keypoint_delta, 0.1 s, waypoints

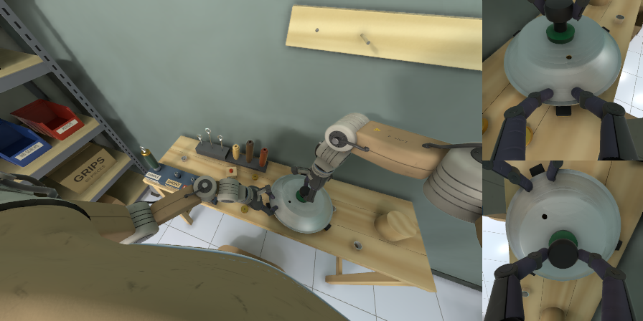R 250 566 278, 0 100 -1, 23 1 97, 38, tips 0 -27 145, 0 28 146. L 131 624 260, 73 67 12, 16 0 -99, 26, tips 0 21 146, 0 -22 147. Base. Head 21 53. Camera 681, 0 80 60, 100 0 0

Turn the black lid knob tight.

R499500500488501521513501479t500518494i500472490 L501501500500501496499501505t500500501i500499500 B500500500 E499500
